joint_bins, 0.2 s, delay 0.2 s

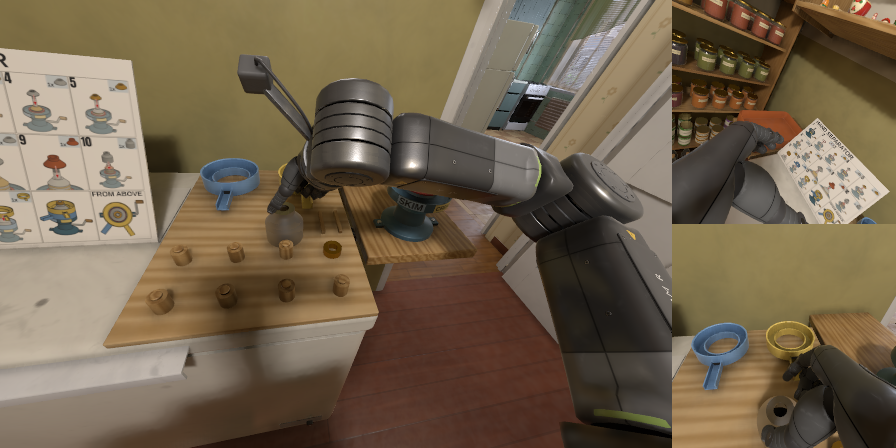R joints 123 37 -80 117 -117 90 -57, 566 -74 108, 32 46 -83, 83 -56 1, 39, tips 15 10 124, 15 84 125, 6 43 74, -10 40 66, -21 39 59. L joints 68 129 30 109 114 -94 112, 258 346 423, 82 -35 -46, -40 -92 -1, 96, tips 15 12 123, 21 -106 124, 4 -106 125, -13 -107 122, -28 -104 102. Torso joints 107. Base. Head -20 24. Camera 230 -30 329, 70 -31 -64, -33 -94 10

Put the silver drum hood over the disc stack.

126 129 127 131 125 127 130 105 128 128 128 128 128 128 128 128 128 128 128 128 128 128 128 128 128 128 128 128 128 128 255 128 128 128 128 128 128 128 128 128 128 128 128 128 128 128 128 128 128 128 128 128
